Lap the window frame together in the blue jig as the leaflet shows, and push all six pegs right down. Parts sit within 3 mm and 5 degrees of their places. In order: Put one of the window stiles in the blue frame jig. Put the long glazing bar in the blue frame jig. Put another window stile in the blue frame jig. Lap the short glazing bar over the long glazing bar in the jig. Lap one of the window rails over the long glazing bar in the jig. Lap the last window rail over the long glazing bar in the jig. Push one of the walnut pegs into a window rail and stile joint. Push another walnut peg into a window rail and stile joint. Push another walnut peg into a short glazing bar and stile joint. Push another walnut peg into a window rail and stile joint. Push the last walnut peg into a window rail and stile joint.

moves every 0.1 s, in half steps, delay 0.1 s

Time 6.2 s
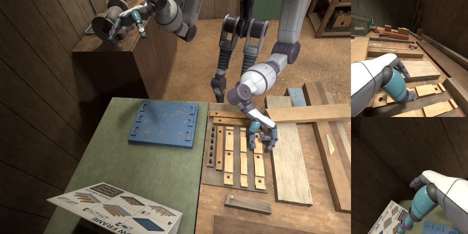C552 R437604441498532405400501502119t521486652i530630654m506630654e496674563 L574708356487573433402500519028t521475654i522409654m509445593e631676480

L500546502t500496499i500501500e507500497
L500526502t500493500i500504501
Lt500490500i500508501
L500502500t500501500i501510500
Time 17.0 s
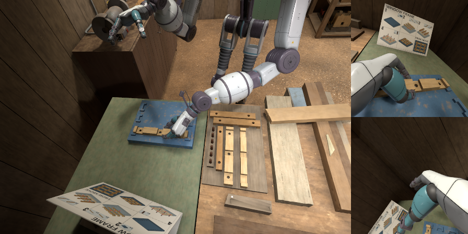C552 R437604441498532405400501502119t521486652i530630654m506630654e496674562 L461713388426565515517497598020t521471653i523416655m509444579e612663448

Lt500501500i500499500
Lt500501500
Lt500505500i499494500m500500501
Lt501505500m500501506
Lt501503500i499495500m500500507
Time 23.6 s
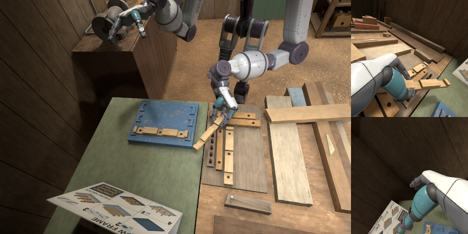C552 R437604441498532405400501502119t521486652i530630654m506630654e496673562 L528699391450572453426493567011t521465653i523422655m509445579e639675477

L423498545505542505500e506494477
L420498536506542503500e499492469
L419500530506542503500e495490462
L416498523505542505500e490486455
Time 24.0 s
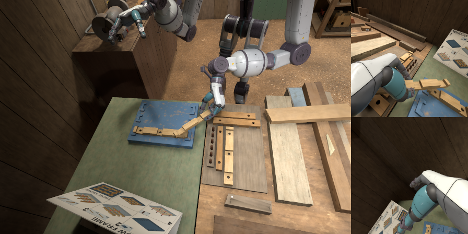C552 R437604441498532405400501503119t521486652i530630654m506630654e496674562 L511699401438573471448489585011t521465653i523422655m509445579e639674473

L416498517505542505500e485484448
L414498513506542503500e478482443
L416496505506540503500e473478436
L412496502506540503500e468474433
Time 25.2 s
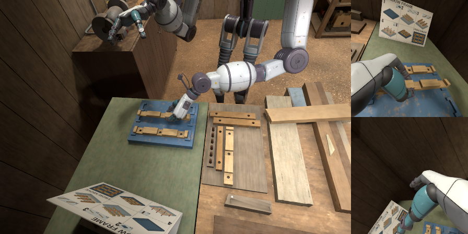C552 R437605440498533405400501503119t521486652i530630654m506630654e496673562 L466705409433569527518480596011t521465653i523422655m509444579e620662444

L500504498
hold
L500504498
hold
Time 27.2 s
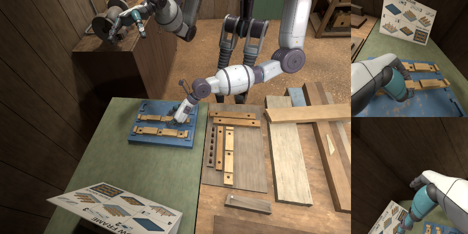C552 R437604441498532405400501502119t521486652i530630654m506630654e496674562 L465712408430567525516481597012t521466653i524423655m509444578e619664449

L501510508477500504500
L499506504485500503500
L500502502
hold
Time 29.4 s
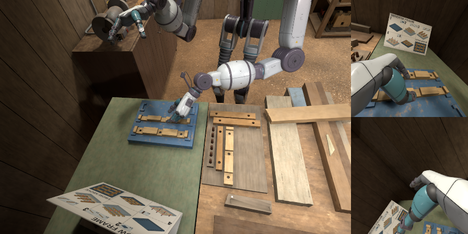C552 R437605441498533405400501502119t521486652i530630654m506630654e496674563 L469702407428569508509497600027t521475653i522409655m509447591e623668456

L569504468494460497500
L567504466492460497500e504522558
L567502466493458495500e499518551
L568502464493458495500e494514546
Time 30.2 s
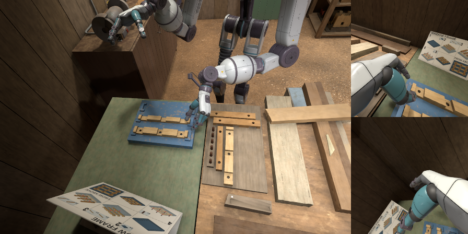C552 R437604441498532405400501502119t521486652i530630654m506630655e496674563 L497701391439571465456506590028t521476653i522408655m509446593e625675473

L566504463493458495500e486500497
L566504463493460495500e489494484
L566504463495460495500e487494481
L564502459495458495500e477496492
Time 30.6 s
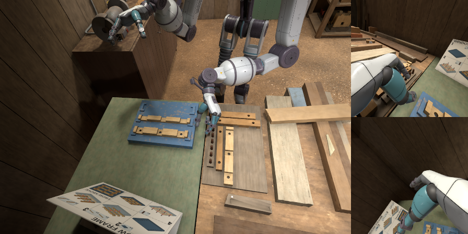C552 R437605441498533405400501502119t521486652i530630654m506630654e496674562 L511702383454571447433511574028t521476653i522408655m509446593e625674472

L564508463495458495500e469502502
L564506463493458495500e467502502
L564502463493458495500e466498498
L564502461495458495500e465496494
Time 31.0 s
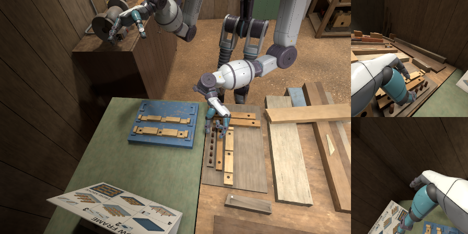C552 R437605441498532405400501502119t521486652i530630654m506630654e496674562 L525702374472569433416516552028t521476653i522408655m509446593e620674471

L562506461495460495500
L560514462495462495500
L542530473497472495500
L521542486498484498500
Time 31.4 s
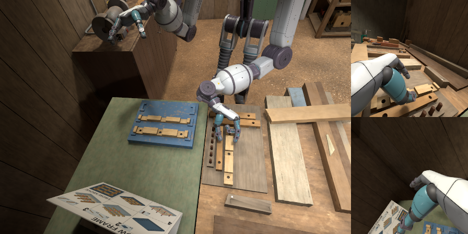C552 R437605441498532405400501502119t521486652i530630654m506630655e496674562 L539703366494567426406520527028t521476653i522408655m509446593e614673469

L509538496
L502518498
hold
hold
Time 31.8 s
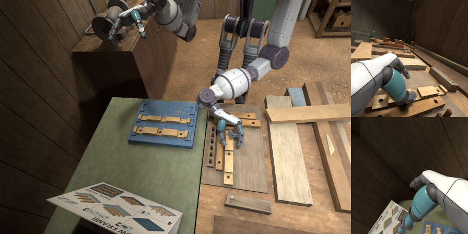C552 R437604441498532405400501502119t521486652i530630654m506630654e496674562 L542710364499566425404521520028t521476653i522408655m509446593e611673469

hold
L500502500
L500508500
L500512500
L500512500500498498500
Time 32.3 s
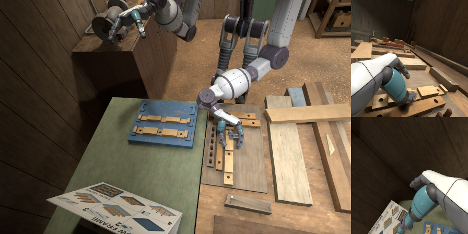C552 R437604441498532405400501502119t521486652i530630654m506630654e496674562 L542710364499567425404521520028t521476653i522408655m509446593e611673470

L500508500
L500506500
L502506500
L500506500
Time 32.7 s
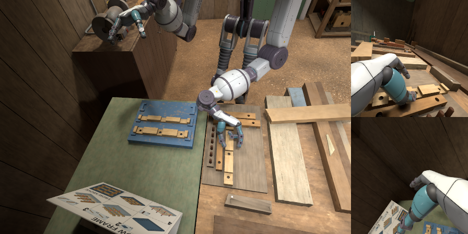C552 R437604441498532405400501502119t521486652i530630654m506630654e496674562 L542712364501567425404522519028t521476653i522408655m509446593e610673470

L500506500
L500504500
L500504500
L500504500
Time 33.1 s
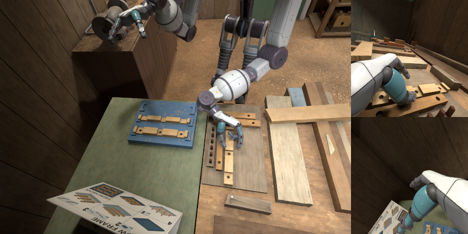C552 R437604441498532405400501502119t521486652i530630654m506630654e496674562 L542713364501567425404522519028t521476653i522408655m509446593e609673470

hold
hold
L511502498e513500494
L521502496
L530502493
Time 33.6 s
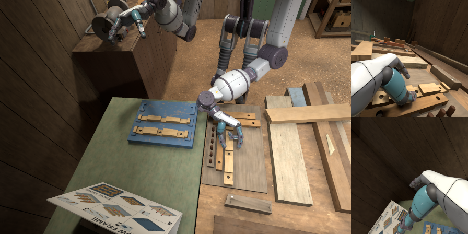C552 R437604441498532405400501502119t521486652i530630654m506630654e496674562 L543714364501567425404522519029t522476653i522408655m509446593e610673470

L528500493t499500501
L525500494t498500501
L521500496
L511496498
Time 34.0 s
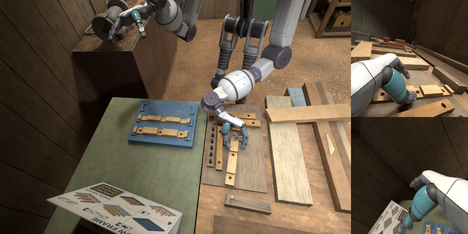C552 R437604441498532405400501502119t521486652i530630654m506630654e496674562 L548714363501567425404522519029t522476654i522408655m509446593e615673470

L502492498500500500500
L496486499503502507500
L496482499508504514500
L496486497513506519500t501500500
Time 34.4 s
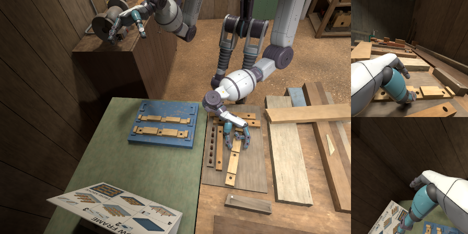C552 R437604441498532405400501502119t521486652i530630654m506630654e496674562 L549713362499567426404520520029t521476654i522408655m509446593e617674470

L496494497514508521500
L496500497513508521500e522502504
L496500499511506516500t500500499
L500502498508504510500
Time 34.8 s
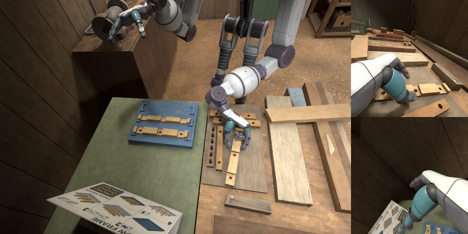C552 R437604441498532405400501502119t521486652i530630654m506630654e496674562 L548711362486573433403505525029t521476654i522408655m509446593e620674471

L500504500
hold
hold
hold
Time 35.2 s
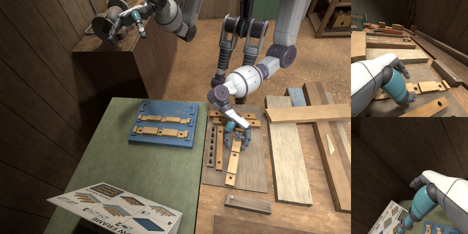C552 R437604441498532405400501502119t521486652i530630654m506630654e496674562 L548712362482574436404500527029t521476653i522408655m509446593e621674472

L501510496500506502500
L501522494500510502500
L501532494498510502500
L499532496t500499500i500503500
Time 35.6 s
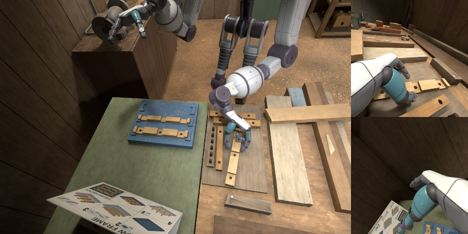C552 R437604441498532405400501502119t521486652i530630654m506630654e496674562 L548714362478574436405499531029t521476653i522408655m509446593e623674472

L500524498500504500500t500495500i500506500
L500512500t500492500i501509500
Lt500489500i501510500
Lt500490500i500501500
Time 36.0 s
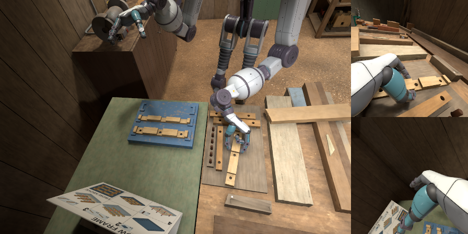C552 R437604441498532405400501502119t521486652i530630654m506630654e496674562 L547718361477574436406499533020t521471653i522414655m509446593e624675472

Lt500499500i500504499m500500499
Lt501494498i502511497m500500497
Lt501489496i503519495m500501496
Lt501486496m500500496
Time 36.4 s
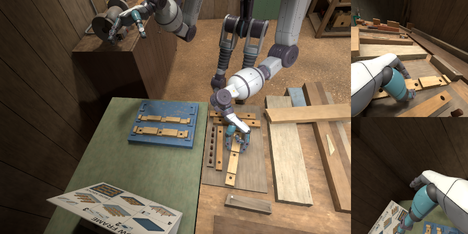C552 R437604441498532405400501502119t521486652i530630654m506630654e496674562 L547719361477574437406499533019t521470653i523416655m509446591e624675472

L500498500498500500500t501483496i502517496m500500496
L500484502491500502500i502516496m500500496
L502464502485500505500m500500496e518500503
L501434504487500506500m500500496e520498500
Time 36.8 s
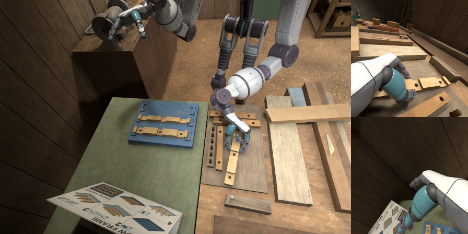C552 R437604441498532405400501502119t521486652i530630654m506630655e496674562 L547717361476571434406499533018t521470653i523417655m509446586e625675473

L496412509491502504500e519498497
L479422535498512502500t503483496m500500496e523500508
L462452564502524500500e531504520
L448478582502532500500e535506529
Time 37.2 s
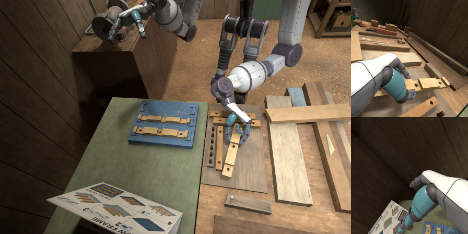C552 R437604441498532405400501502119t521486652i530630654m506630654e496673563 L545702366471568432408498538018t521470653i523417655m509446581e629675473

L445490588502534502500m500499498e537506529
L443496589502536502500e536504527
L443498589504536503500e535500523
L441500589504536503500e531498518
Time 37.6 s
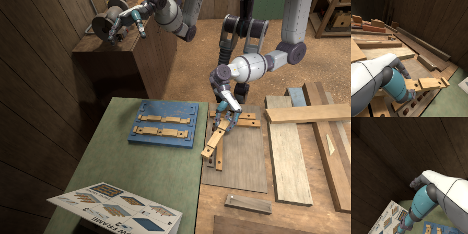C552 R437604441498532405400501502119t521486652i530630654m506630654e496674562 L533699384455568442419497559018t521470653i523417655m509445579e636676479

L439498587504536503500e528498511
L436500584504538503500e523498506
L433498577504540503500e518498499
L430498571504540503500e514496488
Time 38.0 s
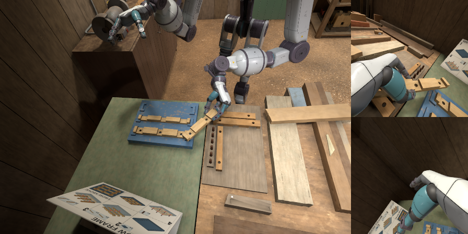C552 R437604441498532405400501502119t521486652i530630654m506630654e496674563 L520699402441569457437494577018t521470653i523417655m509445579e641675482

L430500562506540501500e508494479
L427498554506540501500e501492472
L426496548506540503500e496490465
L425498541504540503500e491490458
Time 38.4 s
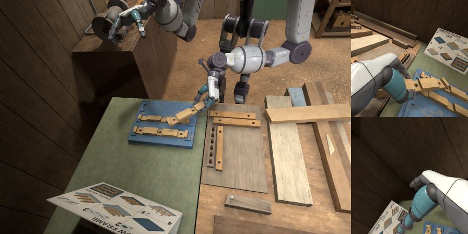C552 R437604441498532405400500503119t521486652i530630654m506630654e496674562 L505698416432569477460491591018t521470653i523417655m509445579e642675478

L423498533504540503500e487488451
L420496524506540503500e478486443
L421498522506540503500e473482438
L421498520506540503500
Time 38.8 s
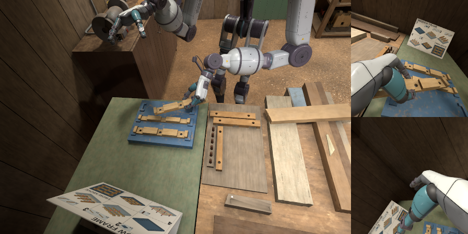C552 R437604441498532405400501503119t521486652i530630654m506630654e496674562 L489698424427569498486488598018t521470653i523417655m509445579e638672469

L421500520504540503500
L423510519504538503500
L434526516504532501500e465478447
L458540509504520501500
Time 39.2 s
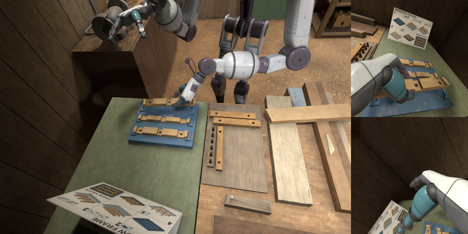C552 R437604441498532405400501503119t521486652i530630654m506630654e496674562 L473699430429567519512486598018t521470653i523417655m509445579e631669458

L484544499502510500500
L498536500
L500518498
L500506498
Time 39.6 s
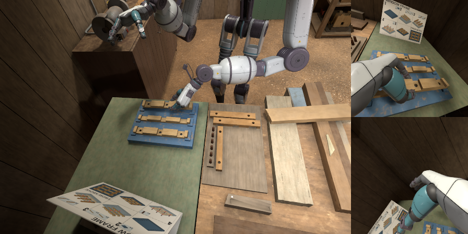C552 R437604441498532405400501502119t521486652i530630654m506630654e496674562 L470707431430567524519485597018t521470653i523417655m509445579e627668455

hold
L500502498
hold
hold
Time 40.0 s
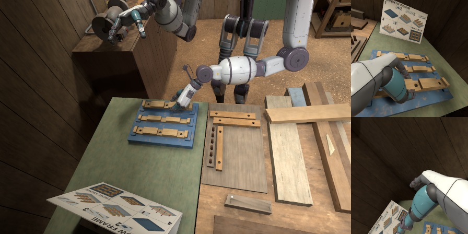C552 R437604441498532405400501502119t521486652i530630654m506630654e496673562 L470707430430567524519485597018t521470653i523417655m509445579e627668455

hold
hold
L498502498502498498500
L498504498503498496500
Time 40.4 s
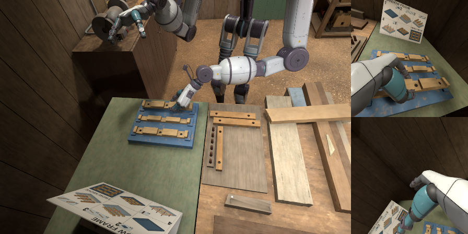C552 R437604441498532405400501502119t521486652i530630654m506630654e496673563 L470707430430567524519485597018t521470653i523417655m509445579e627668455

L498508500t504483496m500499500
L498510500
L498508502
L496504501
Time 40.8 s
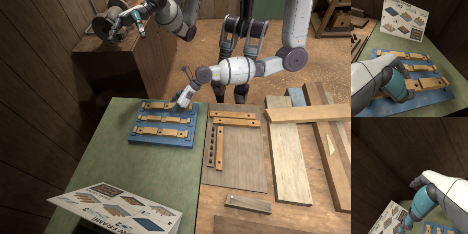C552 R437604441498532405400501502119t521486652i530630654m506630654e496674562 L469709430431568524518483597019t522470653i523417655m509444579e626668456

L498506502501500504500
L500510500
L501508496501500504500
L498502491498500502500
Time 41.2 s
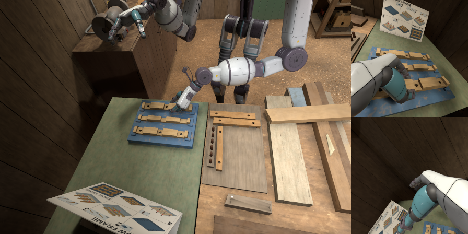C552 R437604441498532405400501502119t521486652i530630654m506630654e496674562 L469711430430567525518483597019t522470653i523417655m509444579e626668457

L499502496491500502500
L500506502483500503500e503508517
L499510506481498505500
L499510504483498503500
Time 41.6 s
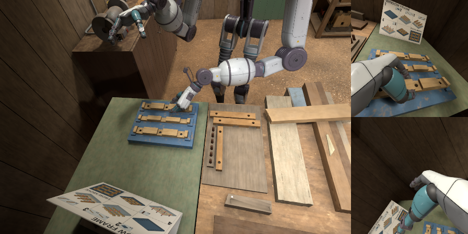C552 R437604441498532405400501502119t521486652i530630654m506630654e496674563 L469712430429567520519491598019t522470653i523418655m509444579e627669458

L500508502489498502500
L500502500496500501500
hold
hold
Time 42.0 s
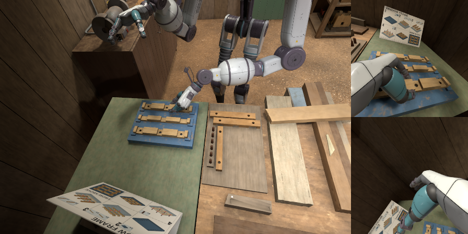C552 R437604441498532405400501502119t521486652i530630654m506630654e496674562 L469712430428567516519497598019t522470653i523418655m509444579e627671462

Lt501488498i501511498
L498500500t500497499i500503499
Lt500501500i500499500
hold
Lt501500500i500499500
Lt501500500i500499500
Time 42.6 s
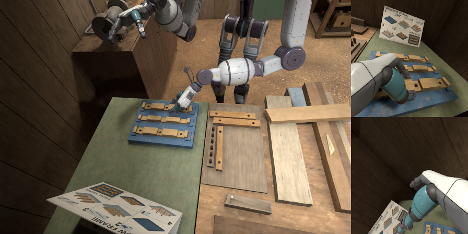C552 R437604441498532405400501502119t521486652i530630654m506630654e496674562 L469712430428567516519497598022t521472653i523416655m509444579e627671462

Lt501503500i500497500
Lt500505500i499493500m500501505
Lt500505500m500500507
Lt499502500m500500507
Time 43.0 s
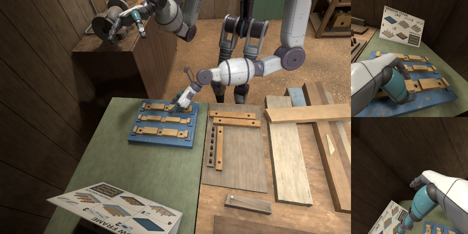C552 R437604441498532405400501502119t521486652i530630654m506630654e496674562 L469712430427567516518497598028t522476653i522411655m509445581e627671462

Lt500499500m500500507
Ri499500500m500492500 Lm500501506
Ri496500500m500460493 Lm500501505
Ri493500499m501433467
